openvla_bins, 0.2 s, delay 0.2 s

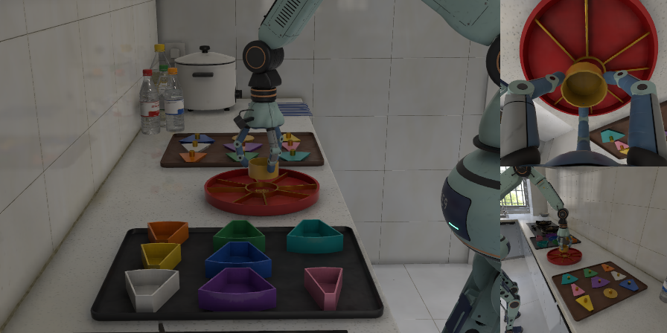R 32 -10 1429, 1 95 30, -38 -28 88, 64, tips 0 -40 146, 35 21 146, -35 20 146. Base. Camera 514, -1 -95 -30

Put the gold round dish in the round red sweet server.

128 128 128 128 128 128 89 128 128 128 128 127 128 129 129 128 128 128 128
